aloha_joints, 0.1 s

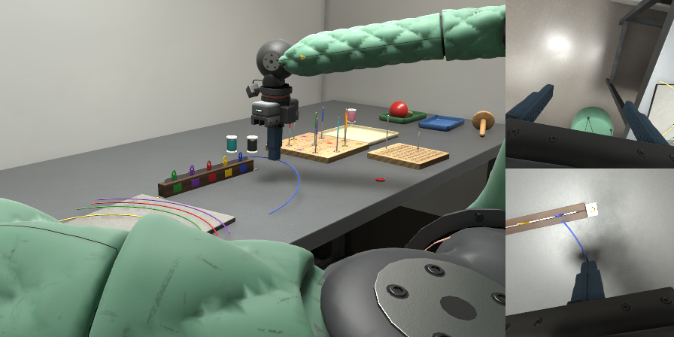R joints 118 54 -124 88 -73 80 22, 848 -465 55, 0 1 -100, 10 -100 -1, 0. L joints 105 40 -92 85 100 -98 46, 877 235 169, 0 0 -100, 0 -100 0, 110. Torso joints 452. Camera -42 476 398, 69 -67 -28, -70 -72 1
[1.826, 0.701, -1.613, 1.489, 1.749, -1.704, 0.796, 1.00, 2.066, 0.943, -2.168, 1.534, -1.278, 1.388, 0.381, 0.00, 0.452]

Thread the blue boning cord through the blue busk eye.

[1.826, 0.701, -1.613, 1.489, 1.749, -1.704, 0.795, 1.00, 2.063, 0.937, -2.166, 1.525, -1.276, 1.389, 0.378, 0.00, 0.452]
